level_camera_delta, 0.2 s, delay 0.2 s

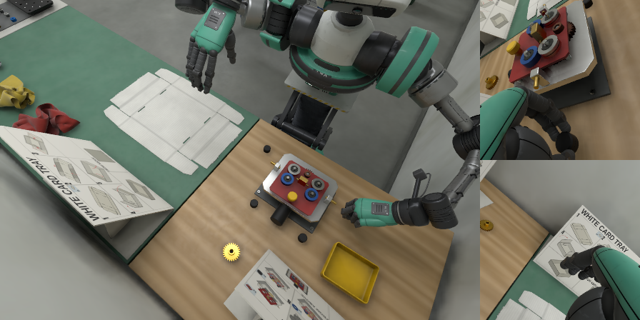R -39 407 464, 0 100 0, -54 0 -84, 96, tips 15 -12 123, 21 106 124, 4 106 125, -13 107 122, -28 104 102. L 367 715 212, 1 100 0, 96 0 -28, 17, tips 15 -30 124, 23 -63 125, 5 -62 125, -10 -43 56, -22 -42 51. Base. Camera 766, 2 87 49, 100 -3 0

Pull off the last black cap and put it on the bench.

R500500500 L500533500500500500503t500501500i500498500m500499500r500501500l500500500 B500500500
